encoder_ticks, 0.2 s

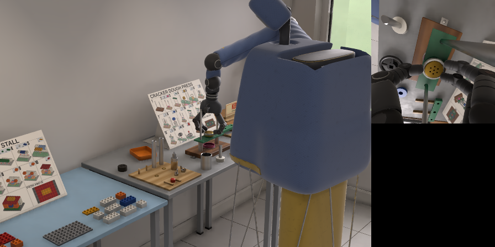R joints 103 41 -115 122 -69 -3 145, 645 -190 841, 6 2 -100, 92 39 6, 39, tips 0 -32 159, 15 32 161, -15 26 158. Torso joints 652. Base. Camera -1339 1729 1815, 71 -63 -32, -66 -75 0
3219,2517,737,3432,1259,2008,3700,39,0,-32,159,15,32,161,-15,26,158,652,0,0,2048

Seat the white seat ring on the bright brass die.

3213,2518,736,3429,1262,2004,3696,24,0,-27,157,15,26,158,-15,26,159,652,0,0,2048
